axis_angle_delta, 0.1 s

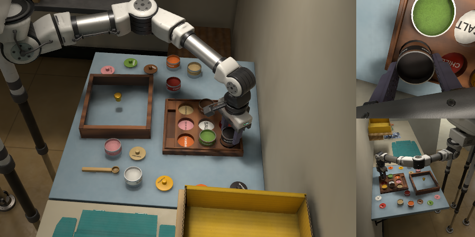R 841 -193 57, 0 0 -100, -41 91 0, 51. Base. Camera 573 -955 1026, 9 65 -75, 99 -11 2

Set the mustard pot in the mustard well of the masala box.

position: 0.0 0.0 -1.5; rotation: 0.46 -0.86 -0.21 0.1; gripper: 4.2
